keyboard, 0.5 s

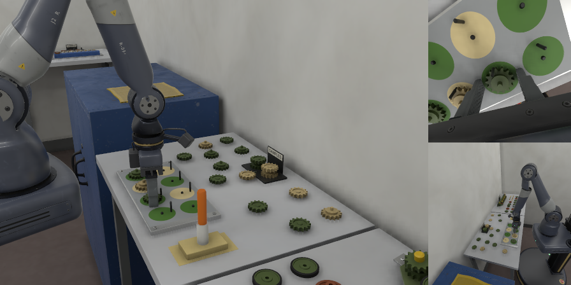R -147 453 854, -1 100 0, 20 0 -98, 54. Base. Camera 1275, 0 36 93, 100 1 0

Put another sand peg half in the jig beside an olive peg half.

> d20 r36 w63 e1
